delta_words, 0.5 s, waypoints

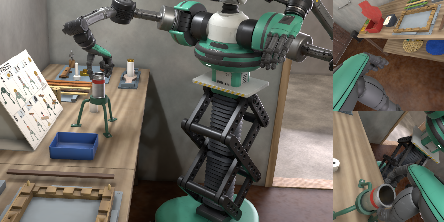R -238 452 1563, 0 100 -1, 74 0 68, 52, tips 15 13 124, 24 80 125, 7 80 125, -10 40 66, -21 40 59. L 327 274 1182, 0 100 0, 65 0 76, 96, tips 15 12 123, 21 -106 124, 4 -106 125, -13 -107 122, -28 -104 102. Base. Camera 1472, 2 35 94, 100 -5 0

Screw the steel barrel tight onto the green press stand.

R right 0 cw 1 close 10t500505500i500495500m500495500r500500500l499500500 L right 0 B500500500
